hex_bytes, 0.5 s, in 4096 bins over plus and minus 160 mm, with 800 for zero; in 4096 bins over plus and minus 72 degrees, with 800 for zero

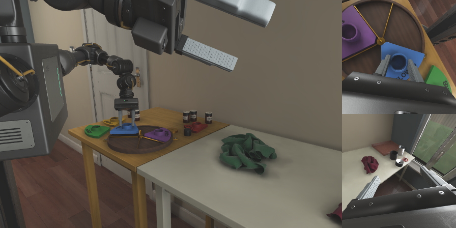R 77 -1 285, 91 38 -17, 1 -43 -90, 110. L -214 355 1067, 4 87 -50, -100 0 -8, 46. Camera 1237, -1 28 96, 100 2 0

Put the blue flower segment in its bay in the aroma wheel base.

8008008008008008000007AC7F98588008008009C6
